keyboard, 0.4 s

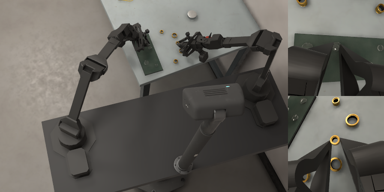R 259 1669 995, -57 72 41, 60 2 80, 16. L 91 1664 985, 55 83 7, 13 -1 -99, 11. Camera 1705, 4 92 38, 100 -4 0

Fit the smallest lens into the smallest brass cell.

R> a15 f7 s13 k8 q7 j3 x3 L> d19 r2 s1 l2 x2
